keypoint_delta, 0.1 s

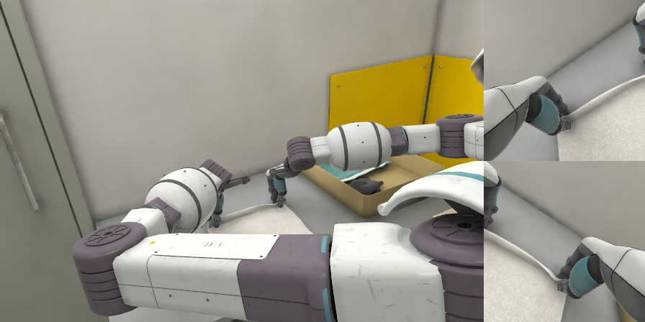R 72 682 1062, -1 100 -1, -40 1 91, 1, tips 22 43 154, 30 64 155, 5 66 154. L -148 682 970, 0 100 0, 41 0 -91, 1, tips 21 -45 154, 30 -68 156, 5 -65 156. Base. Camera 704, -4 44 90, 100 8 0

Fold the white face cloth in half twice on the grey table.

R501489498499500505503500497t504535485i498474488m502489494 L500489498498500504502500495t502489496i499509497m501506497 B500500500
